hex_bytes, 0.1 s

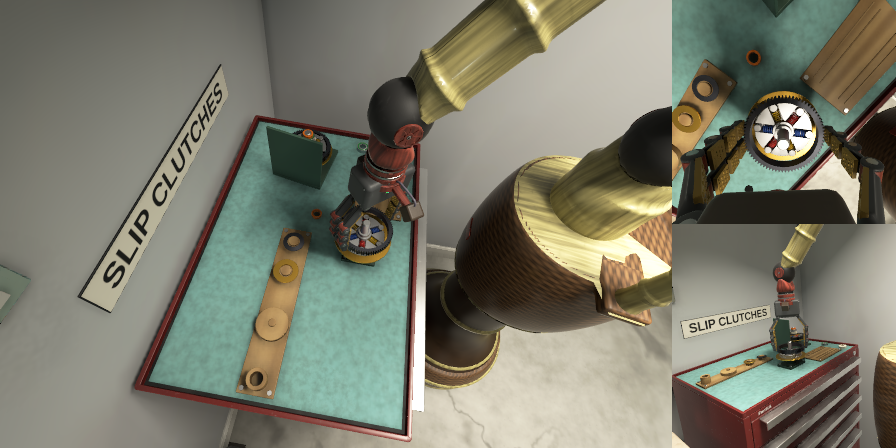R 99 532 317, 0 100 1, 86 0 51, 106. Camera 609, 7 85 52, 100 -8 0

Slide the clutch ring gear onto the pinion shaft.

7FC7FF81080080080044B
